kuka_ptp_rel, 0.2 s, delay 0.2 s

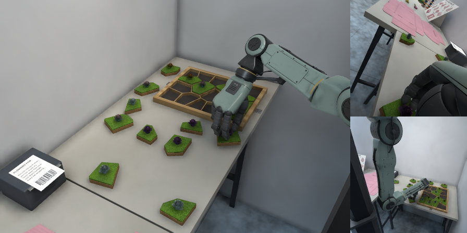R joints -7 -13 108 37 -101 -96, 309 143 43, 0 0 -100, -32 95 0, 26, tips 20 33 148, 30 78 150, 8 78 150, -13 49 76. Torso joints 771. Base. Camera -337 622 671, 73 -33 -59, -40 -92 2

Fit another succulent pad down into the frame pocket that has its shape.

PTP_REL {A1 0.19, A2 0.44, A3 3.23, A4 0.60, A5 -0.74, A6 5.06}
GRIP(10.7)
SET_ring({ring_x 0.0, ring_y 0.6, ring_z -1.9})
